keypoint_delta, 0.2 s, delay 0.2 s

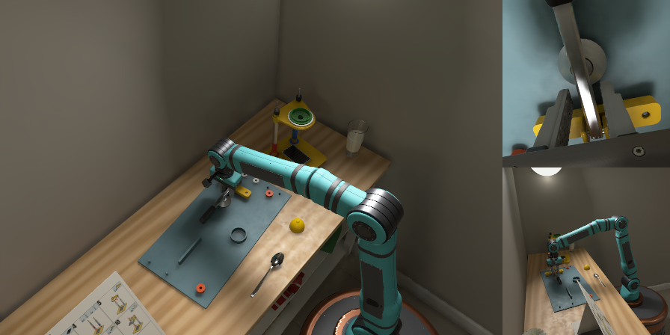R -95 1297 950, 1 100 2, -83 0 56, 30. Base. Camera 1347, 0 77 64, 100 0 0

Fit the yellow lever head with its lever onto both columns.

R500500500475501517525501484 B500500500
